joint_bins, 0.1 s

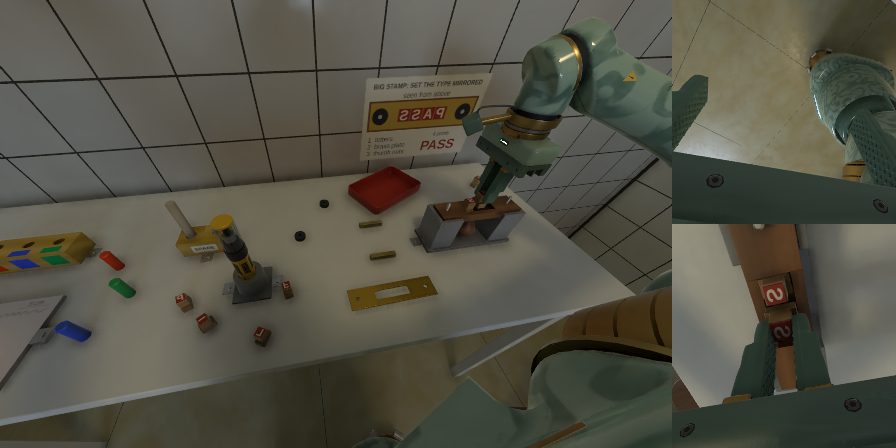R joints 120 99 -81 120 -134 138 81, 377 -478 907, 0 0 -100, 93 -37 0, 15. L joints 147 -13 65 95 -16 149 18, 342 455 1149, 0 0 -100, 0 -100 0, 110. Torso joints 147. Base. Head -31 45. Camera 230 -42 1178, 60 -37 -71, -52 -85 0

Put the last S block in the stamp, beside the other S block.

128 128 128 128 128 128 128 0 128 128 128 128 128 128 128 255 128 128 128 128 128 128
